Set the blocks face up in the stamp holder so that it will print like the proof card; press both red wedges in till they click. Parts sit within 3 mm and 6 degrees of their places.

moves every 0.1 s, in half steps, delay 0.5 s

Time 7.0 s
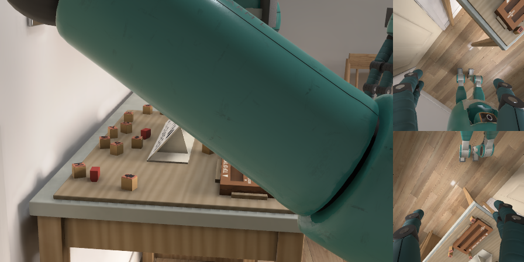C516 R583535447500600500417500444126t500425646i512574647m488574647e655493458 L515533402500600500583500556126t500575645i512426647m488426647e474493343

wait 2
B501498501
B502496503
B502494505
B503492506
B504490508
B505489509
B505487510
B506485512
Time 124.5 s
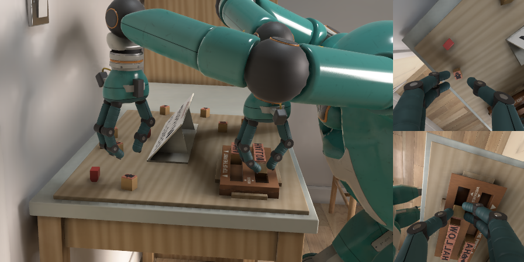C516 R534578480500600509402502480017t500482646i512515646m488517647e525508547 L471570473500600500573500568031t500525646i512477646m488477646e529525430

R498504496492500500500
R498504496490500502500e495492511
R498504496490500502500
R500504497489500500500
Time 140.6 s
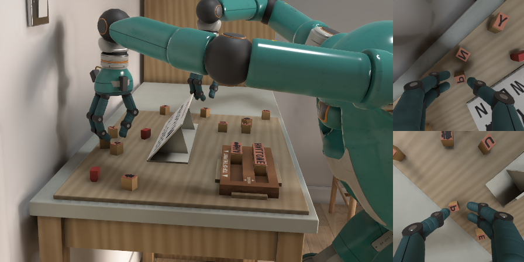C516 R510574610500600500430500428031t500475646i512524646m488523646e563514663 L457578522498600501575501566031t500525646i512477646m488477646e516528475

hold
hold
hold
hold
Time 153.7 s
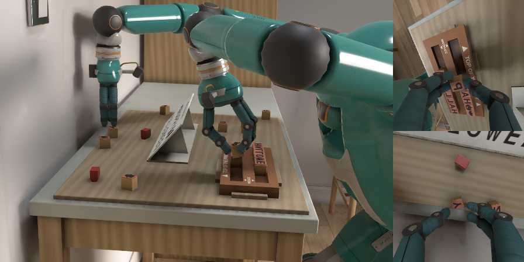C516 R450577554500600500510500400030t500476645i512523647m488523647e510519598 L522574490531595496413530540017t500517645i512484646m488481647e534519425

R500508500t500505500i500495500m500495500 L494502500
Rt500505500i500495500m500495500 L494502500500500503500
Rt500505500i500495500m500495500 L500500500502500513500
Rt500503499i500497499m500497499 L503500500502500524500
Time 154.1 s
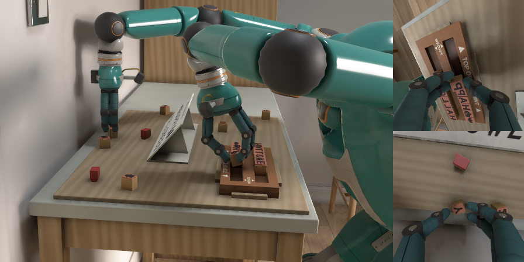C516 R450581554500600500506500400030t500476645i512523647m488523647e510521599 L522578490532595496414530541017t500517645i512484646m488481647e534522425

R500500500t500503499 L507500501502500530500
Rt500504499i500496499m500498499 L510502501502500532500
R500498500t500503499 L509504503502500530500
R500492500 L509506503503500523500
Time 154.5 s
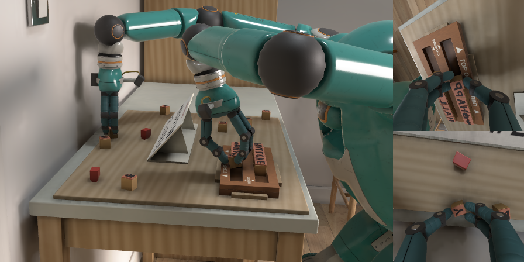C516 R450582554500600500506500400021t500481645i512519647m488518647e510522599 L521579490530595496414529541017t500517645i512484646m488480647e534522425

R500486500 L506506506
R500482500 L503504506
R500488500 L502502504
R500494500
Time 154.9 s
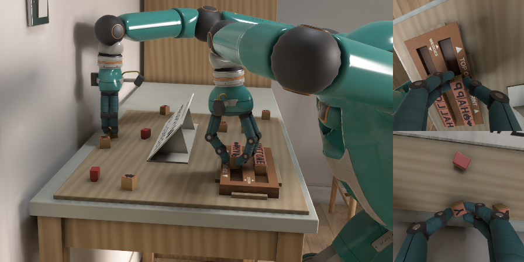C516 R450582554500600500506500400018t500482645i512519647m488516646e510522599 L523579490508600498409508541017t500516645i512484646m488480647e537520421

hold
hold
R500496500 L500502500t500499500m500504499
R503488497500498500500 Lm500501500
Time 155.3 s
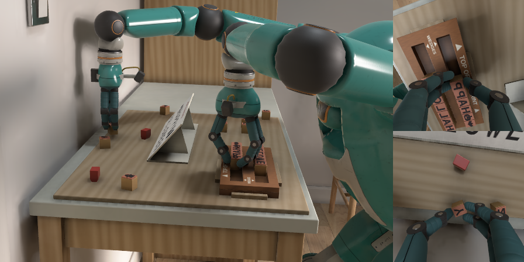C516 R450579554500600500506500400017t500482645i512518647m488515646e510520599 L523580492501600499409501541017t500516645i512484646m488480647e538519420

R512474487500494500500e503482497 Lt500501500i500499500m500499500
R526464473500488497500e507476496 L501498501t500502500i500497500m500498500
R548460452500478494500e505472489 L500494500t500504500i500496500m500497500
R569460433498468490500e505474483 L496486499t500500499i500499500m500500499
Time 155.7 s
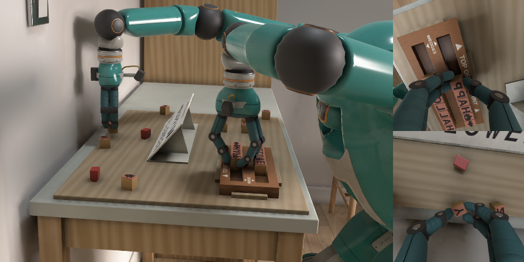C516 R450579554500600500506500400017t500482645i512518647m488515646e510520599 L523580492501600499409502541017t500517645i512484646m488480647e538519420

R580458422497464489500e505476477 L480478492499504501500t500505500i500496500m500496500
R584462417497462489500e504482470 L463474484500508500500t500505500i500496500m500498500
R586462416497462489500e505480463 L434478473500512500500
R586462416495462487500e505484457 L409488463501516501500
